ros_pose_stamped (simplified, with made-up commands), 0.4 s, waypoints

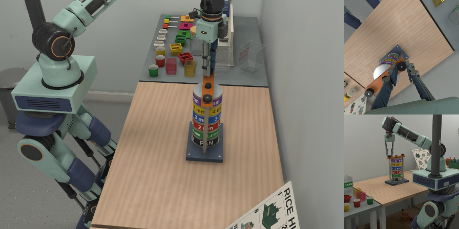R 551 36 283, 0 1 -100, 44 90 1, 27. Base. Camera 568 -1011 934, -11 76 -64, 99 12 -2
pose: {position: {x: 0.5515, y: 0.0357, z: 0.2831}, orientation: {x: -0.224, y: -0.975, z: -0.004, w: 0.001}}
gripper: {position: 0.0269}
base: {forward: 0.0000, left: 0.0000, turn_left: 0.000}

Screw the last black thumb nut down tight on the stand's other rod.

pose: {position: {x: 0.5514, y: 0.0357, z: 0.2843}, orientation: {x: -0.224, y: -0.975, z: -0.004, w: 0.001}}
gripper: {position: 0.0382}
base: {forward: 0.0000, left: -0.0001, turn_left: 0.000}
